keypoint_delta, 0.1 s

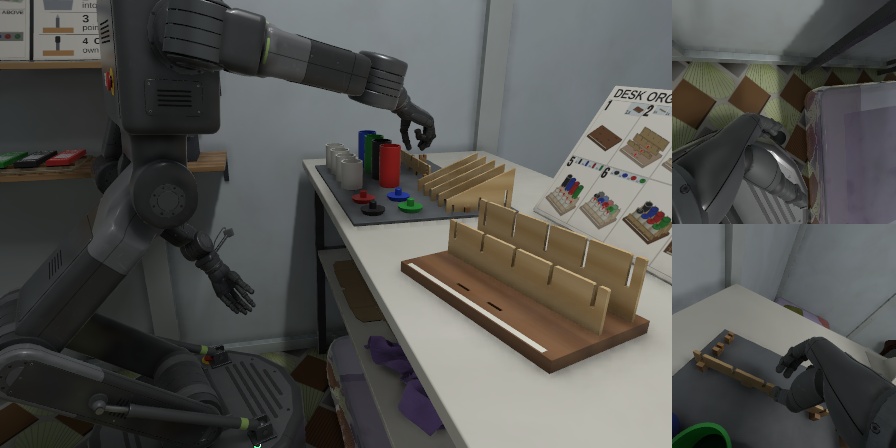R 220 240 1290, 2 96 27, 98 -7 17, 20, tips 15 29 124, 23 64 125, 6 64 125, -10 40 66, -21 40 59. L -261 682 1218, 78 48 -41, 16 -77 -62, 96, tips 15 12 123, 21 -106 124, 4 -106 125, -13 -107 122, -28 -104 102. Base. Camera 1091, 0 34 94, 100 1 0

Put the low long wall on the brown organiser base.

R500501498504499501496500500t500500500m500500500r500500500l499500499 L500500500500500500500500501t500500500i500500500m500500500 B500500500
